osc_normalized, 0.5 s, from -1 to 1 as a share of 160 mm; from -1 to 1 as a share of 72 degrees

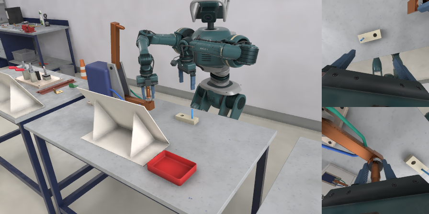R 522 5 126, 0 0 -100, -89 46 0, 39. L 374 155 199, -1 -1 -100, -23 -97 1, 110. Base. Camera 1266 1132 710, -53 -73 -44, -79 61 -6

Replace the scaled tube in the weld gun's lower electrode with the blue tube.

[-0.002, 0.001, 0.001, -0.008, 0.001, 0.811, 0.46, 0.000, 0.000, 0.000, 0.000, 0.000, 0.000, -1.00, 0.000, 0.000, 0.000]
